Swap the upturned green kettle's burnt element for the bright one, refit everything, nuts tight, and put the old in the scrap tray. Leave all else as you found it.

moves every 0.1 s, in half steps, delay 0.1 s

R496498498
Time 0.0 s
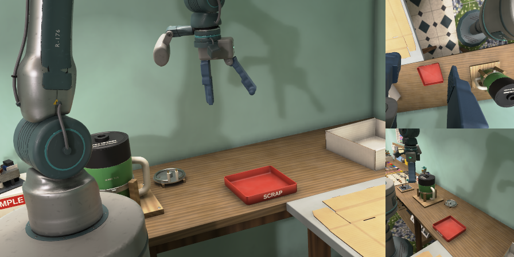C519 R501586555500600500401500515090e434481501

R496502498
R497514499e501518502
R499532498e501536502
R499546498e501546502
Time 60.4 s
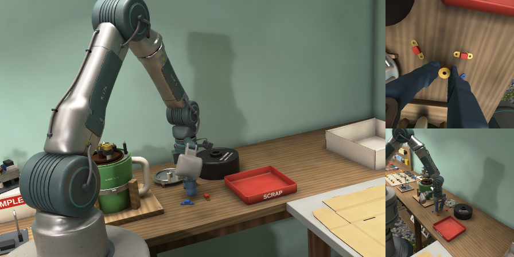C519 R478669601500600500520500402022e451529550

R499508498
R497504499
hold
hold
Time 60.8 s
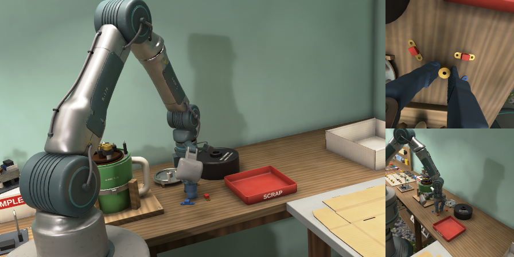C519 R478671601500600500520500402022e452530551

R499500498500500500510
R498500497
hold
hold
R499496498
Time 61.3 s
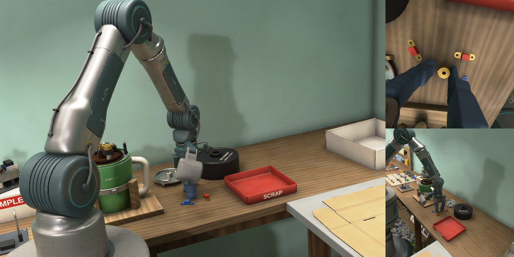C519 R478672601500600500520500402032e452531551

hold
R499486498
R498468497
R498452497500504500500
R498442497500510500500
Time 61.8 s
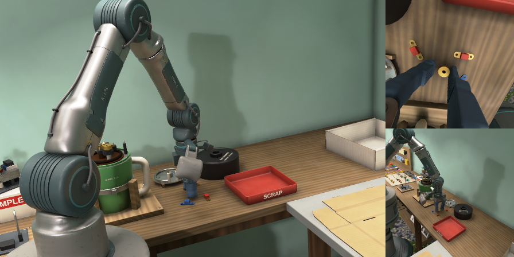C519 R478669601500600500520500402032e451529549

R493428497500520500500
R488404496500534500500
R476386492500548500500
R464376487500562500500
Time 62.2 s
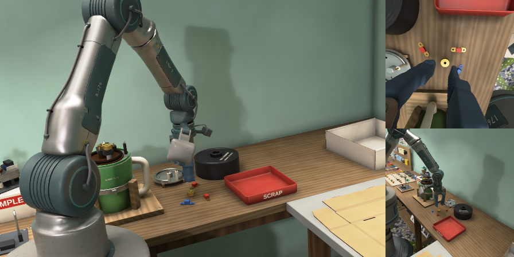C519 R477654600500600500505500400032e446521541

R447376484499574498500
R432382479500582500500
R415396473498586501500
R402410467498588501500
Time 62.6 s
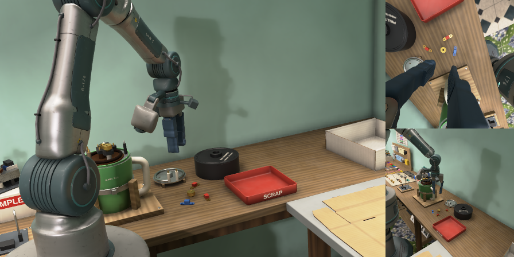C519 R467629597501600501455501411032e435510526

R389426466498586501500
R379442462500582500500
R376462460500574500500
R376480460499564503500
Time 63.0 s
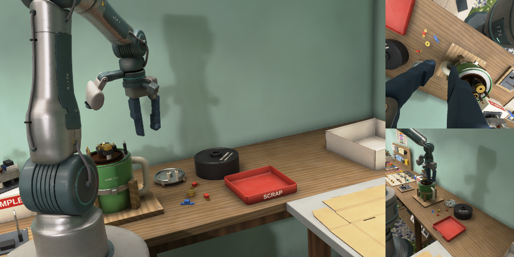C519 R445613591501600500411501454032e423503509

R390498465499550503500
R415514473499532503500
R446522482499518503500
R476522492
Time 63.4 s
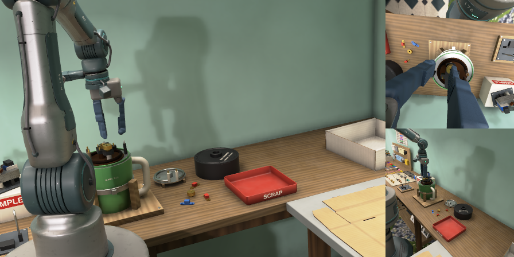C519 R423612584501600500401501489032e418502500

R495516496
hold
hold
hold
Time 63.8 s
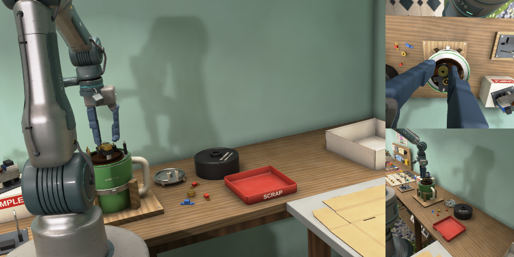C519 R420615583500600500400500492032e418502501

hold
R499508498
R501518497502500499500
R501522497
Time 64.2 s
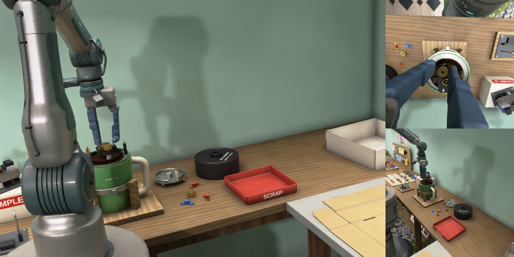C519 R420616582500600500400500492032e418502502

R501518497
R502516499
R504510500
R503504498
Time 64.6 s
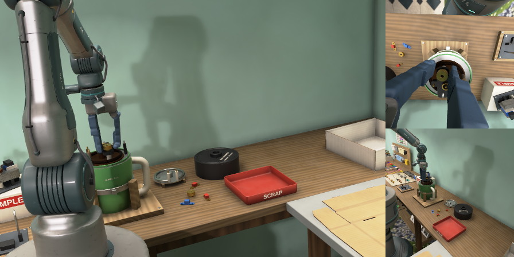C519 R420621583500600500400500492032e418502504

hold
hold
R500498500500500500468
hold
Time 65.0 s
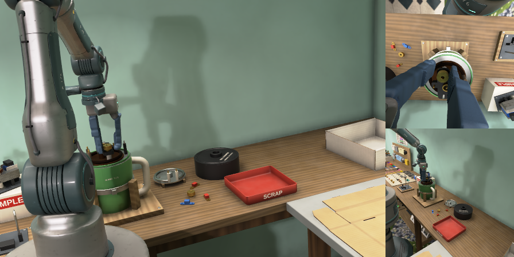C519 R420621582500600500400500492032e418502505

hold
hold
hold
hold
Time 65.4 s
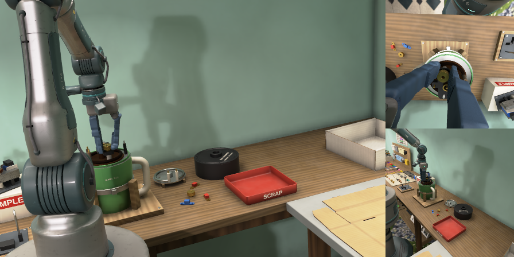C519 R421621583500600500400500493022e418502505

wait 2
R501498497500486500500
R502498496500468500500
R506498494500444500500
R507498493500424500500
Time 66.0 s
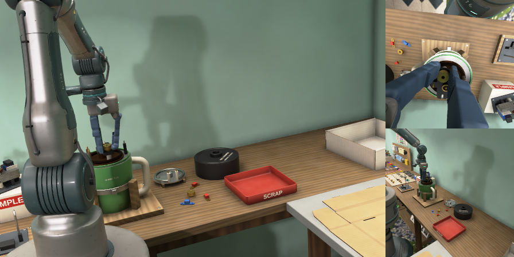C519 R421621582500600500402500482022e418502505

R510498494500412500500
R511498495500414500500
R507498496502444499500
R501498497501478497500
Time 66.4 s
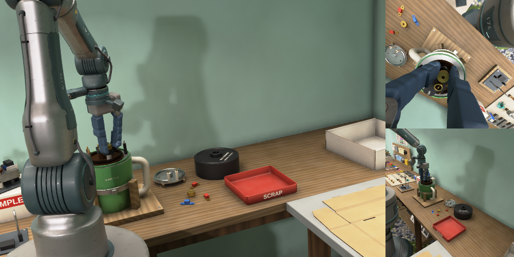C519 R423621582499600500428500431022e418502504

hold
R499498498500500500500
hold
hold
